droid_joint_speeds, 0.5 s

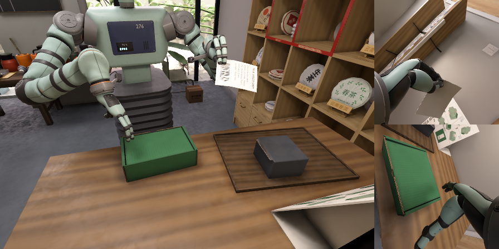R joints 47 36 -37 113 78 -116 66, 465 -114 995, -7 -17 -98, 87 47 -14, 81, tips 13 -31 89, 18 110 90, 3 111 91. L joints 27 34 -11 125 12 -48 51, 549 183 1198, 87 -21 -44, -43 11 -90, 0, tips 13 -36 103, 17 -43 104, 6 -44 105. Torso joints 315. Base. Camera 999 -61 1336, -79 26 -55, 32 95 0

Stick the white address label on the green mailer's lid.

[0.00, 0.00, 0.00, 0.00, 0.00, 0.00, 0.00, 0.00, 0.000, 0.000, 0.000, 0.000, 0.000, 0.000, 0.000, 0.000, 0.000, 0.29, 0.51, -0.13, 0.05, 0.81, 0.40, -0.13, 1.00, 0.000, 0.000, 0.000, 0.000, 0.000, 0.000, 0.000, 0.000, 0.000, 0.000, 0.000, 0.000, 0.000]
